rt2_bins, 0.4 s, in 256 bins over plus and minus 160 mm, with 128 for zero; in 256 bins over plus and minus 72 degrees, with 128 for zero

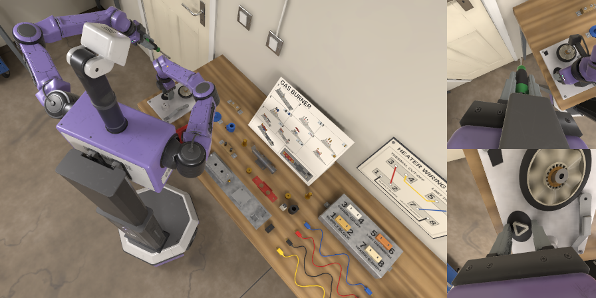R 494 109 23, -1 0 -100, -44 -90 1, 42. L 602 239 211, 40 -42 -82, -85 -50 -16, 25. Base. Camera -275 -451 1250, 44 13 -89, 40 -92 7

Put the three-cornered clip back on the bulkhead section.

0 128 128 128 129 128 128 250 128 128 128 128 128 128 231 128 128 128
